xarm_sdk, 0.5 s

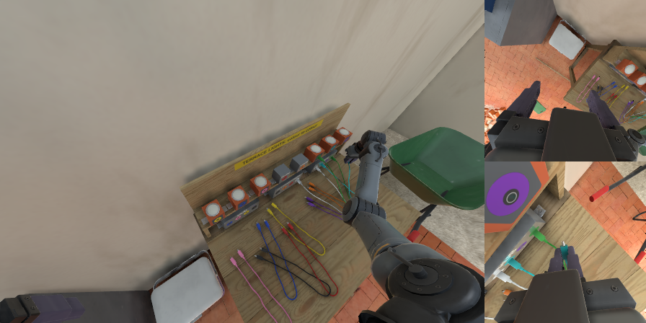R 327 -834 87, 12 -19 -97, -63 -77 7, 13. L 321 210 478, 0 0 -100, 38 -92 0, 94. Base. Camera 221 -44 779, 50 -36 -79, -58 -81 0
right.set_servo_cartesian([327.0, -833.9, 87.0, 175.8, -12.6, -38.6])
right.set_gripper_position(113)
left.set_servo_cartesian([320.8, 210.2, 478.0, 179.8, -0.2, 22.5])
left.set_gripper_position(850)
base.move(0.0, 0.0, 0.0)

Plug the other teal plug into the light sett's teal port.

right.set_servo_cartesian([332.0, -793.1, 136.3, 167.8, -12.8, -17.4])
right.set_gripper_position(0)
left.set_servo_cartesian([320.7, 210.0, 478.0, 179.8, -0.2, 22.5])
base.move(0.2, 0.0, 0.0)
